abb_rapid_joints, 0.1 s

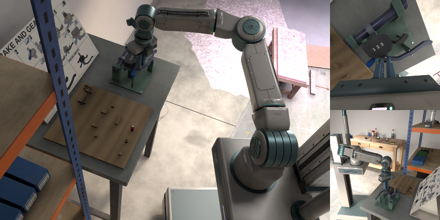R joints 88 71 78 83 -69 81 -139, 447 -451 962, 0 -1 -100, -76 -65 0, 7. Torso joints 555. Base. Camera 512 424 1861, -14 -58 -80, -99 4 14
MoveAbsJ [88.2,70.6,78.3,82.7,-69.4,81.2,-139.3], vmax, fine, tool0;
g_MoveTo 6.8;
Set_torso [554.7];
Set_base [0.0,0.0,0.0];

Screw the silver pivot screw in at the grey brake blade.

MoveAbsJ [88.3,70.7,78.1,82.8,-69.4,81.0,-139.3], vmax, fine, tool0;
g_MoveTo 0.0;
